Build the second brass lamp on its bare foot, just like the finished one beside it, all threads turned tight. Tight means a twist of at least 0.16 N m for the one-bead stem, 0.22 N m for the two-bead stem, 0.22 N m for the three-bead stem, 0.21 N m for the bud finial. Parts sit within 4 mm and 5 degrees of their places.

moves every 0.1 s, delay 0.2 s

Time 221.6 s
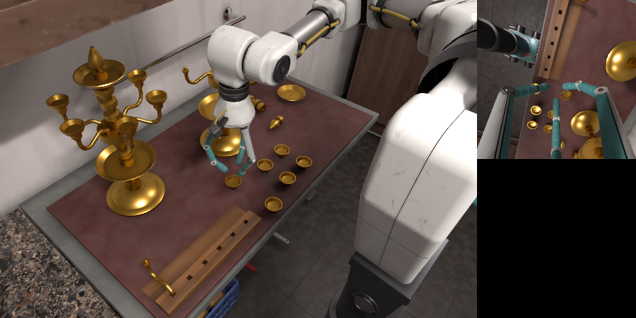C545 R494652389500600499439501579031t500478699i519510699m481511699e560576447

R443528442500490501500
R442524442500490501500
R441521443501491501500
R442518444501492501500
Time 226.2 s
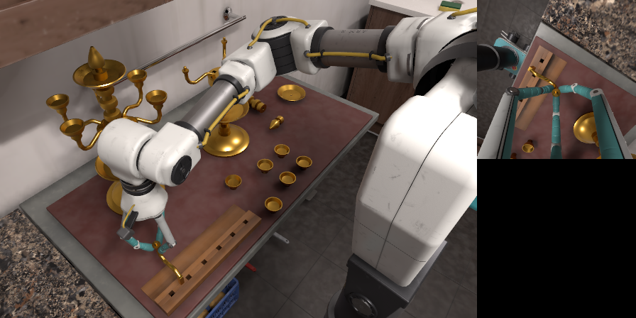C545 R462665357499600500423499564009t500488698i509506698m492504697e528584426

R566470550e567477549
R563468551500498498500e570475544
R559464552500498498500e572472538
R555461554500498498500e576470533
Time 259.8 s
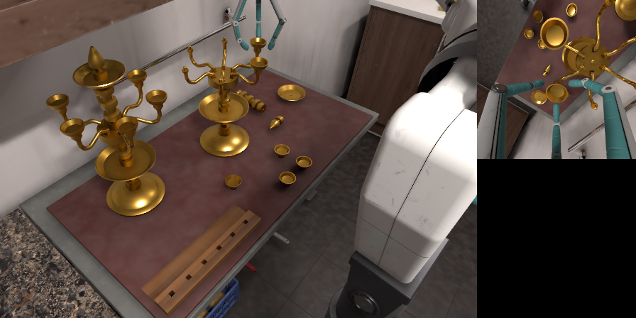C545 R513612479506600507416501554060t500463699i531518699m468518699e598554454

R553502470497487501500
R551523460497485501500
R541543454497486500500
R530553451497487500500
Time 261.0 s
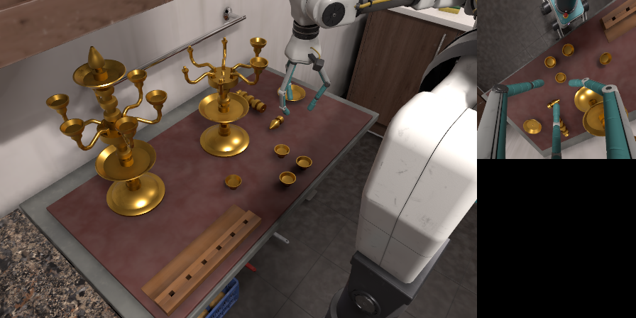C545 R539645444501600503402501522061t500463700i532518699m468518699e628564446

R494564457498493501500
R492560460499494501500e482530501
R492550466499496501500e483525501
R494537475500497501500
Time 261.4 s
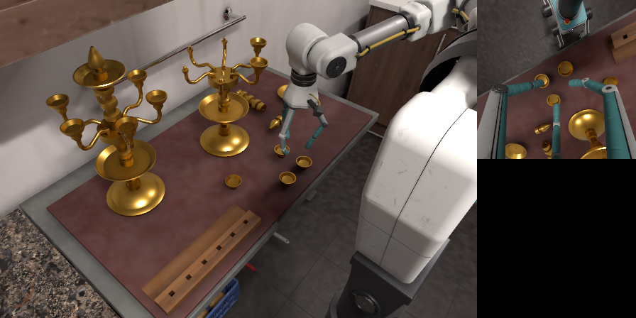C545 R538669428501600500401501512061t500463700i532518699m468518699e622576447

R496521485
hold
hold
hold
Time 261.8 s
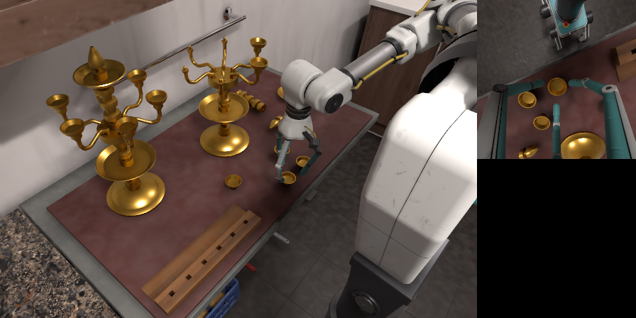C545 R536681421500600500400500508061t500463700i532518699m468518699e618581447

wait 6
R500499499
hold
hold
R500504499
R500509500
R500514500
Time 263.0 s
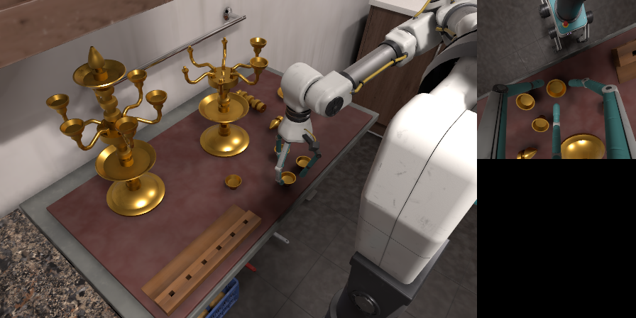C545 R535682420500600500400500508061t500463700i532518699m468518699e618582447

R500515499
R500511498
hold
hold
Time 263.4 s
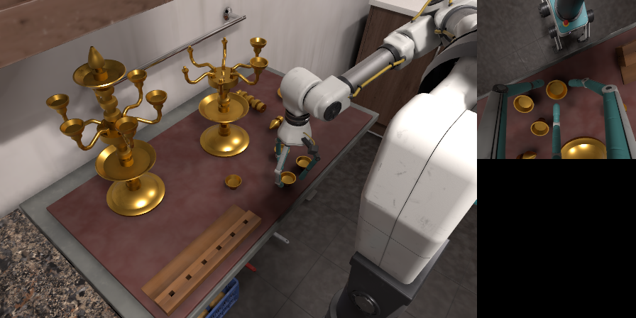C545 R535685421500600500400500508061t500463700i532518699m468518699e618583447

hold
hold
Rt500506500i496498501m504497501
Rt500512500i491495501m509495501
Rt500504499i496498499m505497499
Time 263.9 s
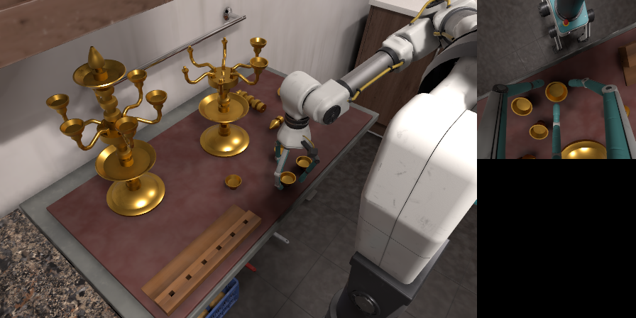C545 R535687421500600500400500508059t500464700i531518699m469518699e617584447

Rt500510497i487492496m513493496
Rt500503500i497498500m503498500
Rt500506499i493496499m507496499
Rt500512498i484491496m516491496
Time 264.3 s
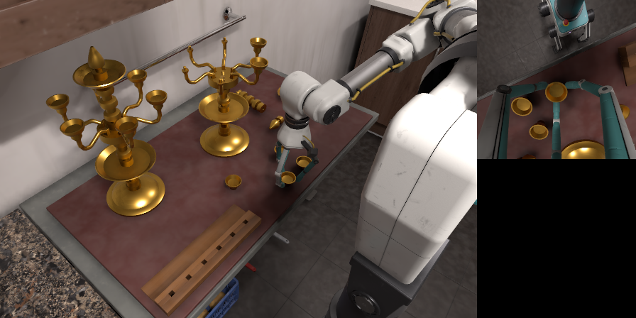C545 R535687421500600500400500508040t500473698i523513698m477513698e617584447

Rt500519494i476486491m524486491
R500493500t500518495
R501481503t500516495i478488492
R503464511500501500500t500515496i479489493m522487492
R505449522500502500500m521487492
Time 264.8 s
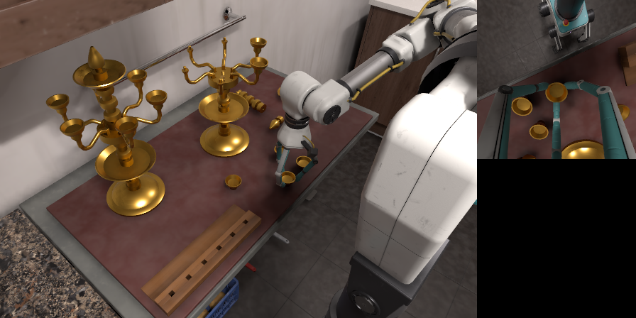C545 R535686421500600500400500508038t500475698i522512699m478513699e618583447

R508438532500504500500m522487492
R508431538499506500500
R508429541499508500500e526464495
R506428542499510500500e521467495
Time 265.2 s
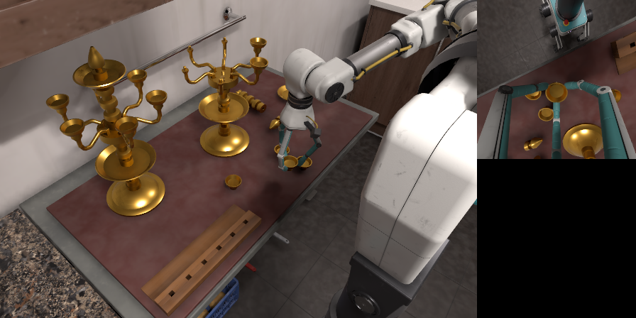C545 R537673427500600500401500510038t500475698i522513699m478513699e623577447

R503429543499511499500e515470497
R500429544499512499500
R497430545499512499500t500514496i479490493
R493431546500513500500
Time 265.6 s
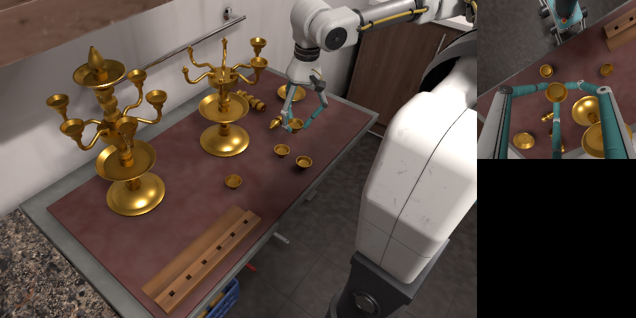C545 R539650441499600499402499521038t500475698i522513699m478513699e630566446

R489432547500514500500
R484434548499515500500
R477438549499516499500
R470443550499518499500e456483514
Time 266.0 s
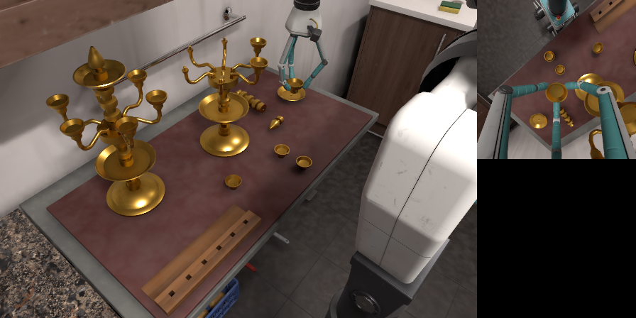C545 R537625459499600498407500536038t500475698i522513699m478513699e627558447

R461450551499519499500e447482514
R452458551499520499500e439481512
R444470548499521499500
R437481545500522499500
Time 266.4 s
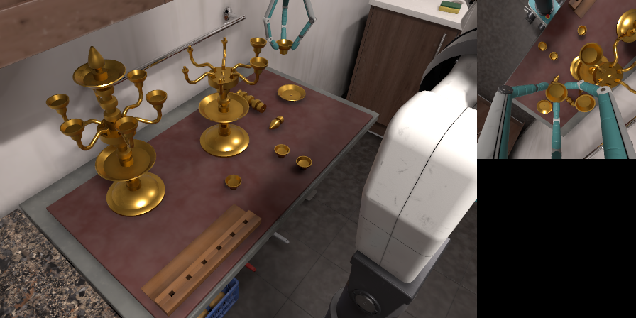C545 R529609474499600496415502552038t500475698i522513699m478513699e615554451

R433493540500521499500
R432503534500519499500
R440510526501514499500
R454514518501509500500e442500490
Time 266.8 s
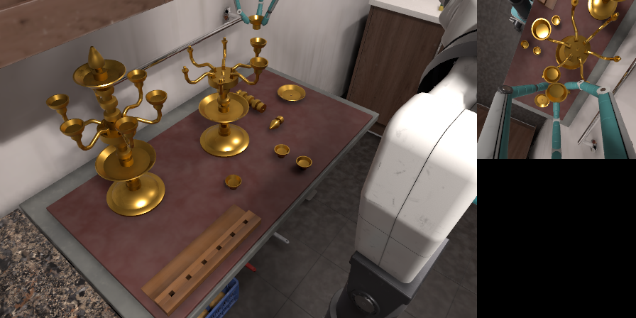C545 R509601490500600494430504571038t500475698i522513699m478513699e590549454

R472512510502505500500
R487507504i478490492m523487491
hold
hold
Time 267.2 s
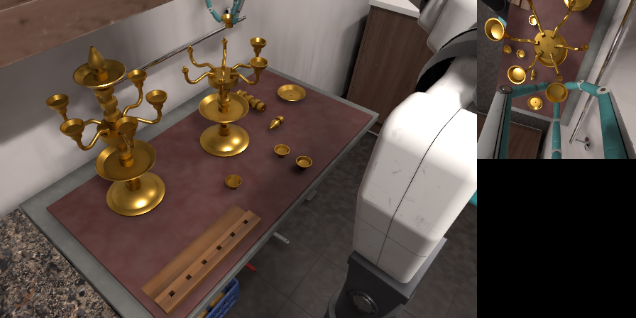C545 R492605497500600493439506579038t500475698i522513699m478513699e568549451

Rt500515496m524487491
hold
Ri477489493m526487491
Ri477489492m525487491
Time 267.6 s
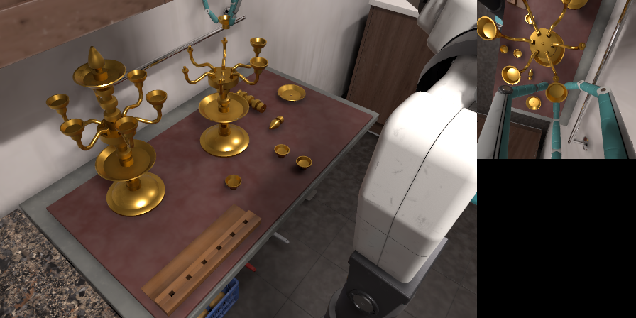C545 R491606498500600494440504580038t500475698i521513698m477513699e567549451

Rm524488491
Ri478490492
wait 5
R501498497
hold
hold
hold
hold
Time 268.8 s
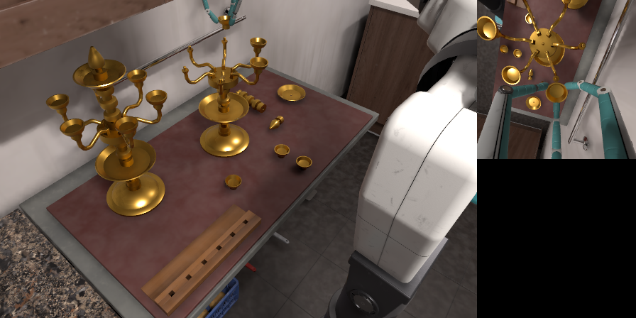C545 R491606498500600494440504580038t500475698i521513698m478513699e567549451

R499499496
R499501495
R499503493
R499504493
R499504492
